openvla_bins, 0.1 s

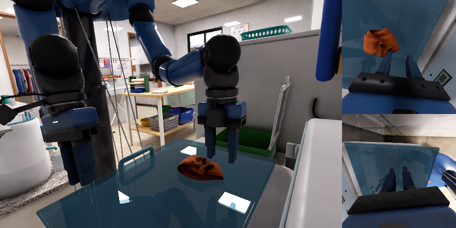R -165 116 333, 19 98 5, -87 14 47, 22. L 118 93 417, 7 97 22, 82 8 -57, 40. Base. Camera 339, -6 -97 -22

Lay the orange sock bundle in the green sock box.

128 128 128 128 128 128 59 124 125 131 127 98 120 109 128 128 128
